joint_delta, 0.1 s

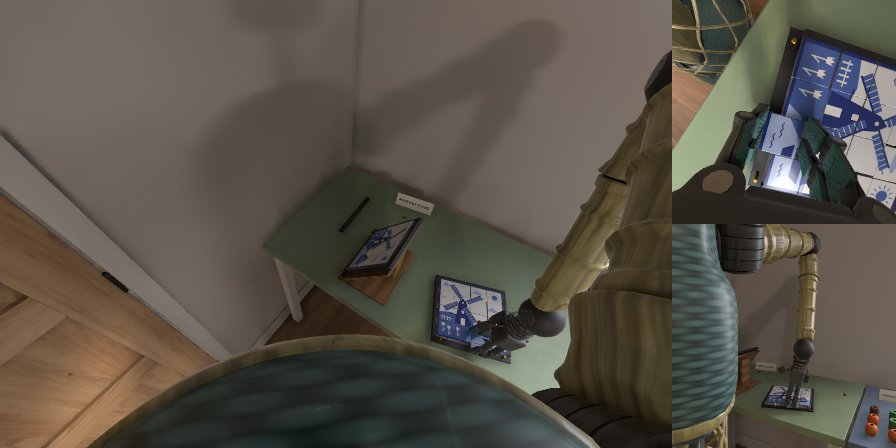R joints 114 38 -23 131 -47 25 -66, 324 -457 40, 8 18 -98, 91 -41 0, 49. Torso joints 820. Camera 128 -8 883, 63 -8 -77, -12 -99 0

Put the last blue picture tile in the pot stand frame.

R514544502488452481510510
